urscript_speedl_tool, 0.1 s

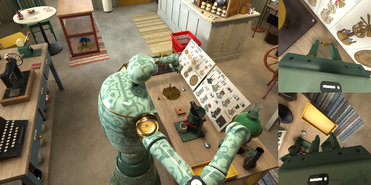R 381 897 453, -1 100 0, -41 0 -91, 34. L 313 1108 1413, 27 90 34, 78 0 -62, 37. Base. Camera 1174, -3 69 72, 100 4 0

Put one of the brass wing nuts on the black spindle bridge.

speedl(in_tool([0.000, 0.000, 0.000, 0.00, 0.00, 0.00]), a=5) # right
rq_move(177) # right
speedl(in_tool([-0.020, 0.104, -0.213, 0.00, 0.00, 0.00]), a=5) # left
rq_move(192) # left
set_base([0.000, 0.000, 0.00])
